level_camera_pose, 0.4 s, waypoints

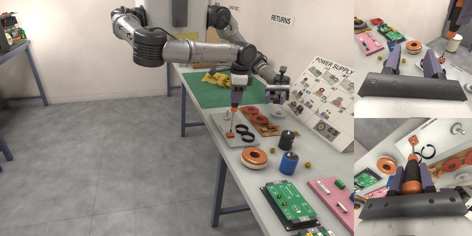R 229 383 781, 0 100 -1, 17 1 99, 29. L 404 413 829, -50 1 -87, -85 21 49, 46. Base. Camera 1429, 0 52 85, 100 0 0
R557596445500600499517501599029 L601603457450501413415521549046 B500500500

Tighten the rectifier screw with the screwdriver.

R557597445500600499528501596000
